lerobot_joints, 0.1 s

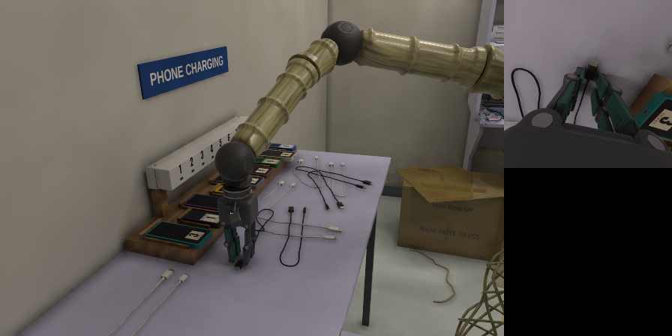R joints 107 13 50 73 -61 -62 -18, 886 -16 827, 0 0 -100, 91 -42 0, 24. Torso joints 596. Base. Camera 901 799 1356, -6 -93 -36, -100 8 -5
{"j1.pos": 106.5, "j2.pos": 13.0, "j3.pos": 49.8, "j4.pos": 73.4, "j5.pos": -61.0, "j6.pos": -62.3, "j7.pos": -18.1, "grip.pos": 21, "t1.pos": 595.6, "forward.pos": 0.0, "left.pos": 0.0, "turn_left.pos": 0.0}

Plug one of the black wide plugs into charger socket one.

{"j1.pos": 106.1, "j2.pos": 12.8, "j3.pos": 49.4, "j4.pos": 73.3, "j5.pos": -61.0, "j6.pos": -61.7, "j7.pos": -17.7, "grip.pos": 21, "t1.pos": 595.6, "forward.pos": 0.0, "left.pos": 0.0, "turn_left.pos": 0.0}
